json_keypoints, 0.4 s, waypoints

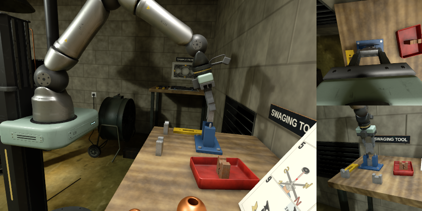R 655 49 157, 33 0 -95, 1 -100 0, 50. Camera 558 -614 278, -15 97 -20, 99 16 5
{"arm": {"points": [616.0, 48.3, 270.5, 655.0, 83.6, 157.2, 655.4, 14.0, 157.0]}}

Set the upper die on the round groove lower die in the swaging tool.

{"arm": {"points": [614.7, 48.2, 244.1, 653.9, 78.4, 130.8, 654.2, 18.9, 130.7]}}
